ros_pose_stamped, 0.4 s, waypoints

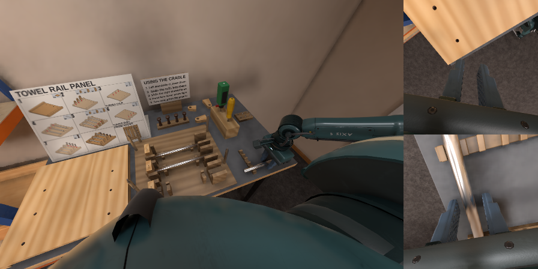R 291 -387 21, -1 0 -100, 100 -2 -1, 33. L 288 418 166, -1 1 -100, -71 -70 0, 20. Base. Head -20 48. Camera 103 -27 527, 63 -23 -74, -34 -94 0
right_pose: {position: {x: 0.2907, y: -0.3874, z: 0.0209}, orientation: {x: -0.713, y: -0.701, z: 0.001, w: 0.004}}
right_gripper: {position: 0.0328}
left_pose: {position: {x: 0.2878, y: 0.4182, z: 0.1665}, orientation: {x: -0.923, y: 0.385, z: 0.006, w: 0.000}}
left_gripper: {position: 0.0196}
base: {forward: 0.0000, left: 0.0000, turn_left: 0.000}
head: {pan: -0.348, tilt: 0.836}

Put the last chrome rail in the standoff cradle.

right_pose: {position: {x: 0.2908, y: -0.3875, z: 0.0210}, orientation: {x: -0.713, y: -0.701, z: 0.001, w: 0.004}}
right_gripper: {position: 0.0000}
base: {forward: 0.0000, left: -0.0001, turn_left: 0.000}
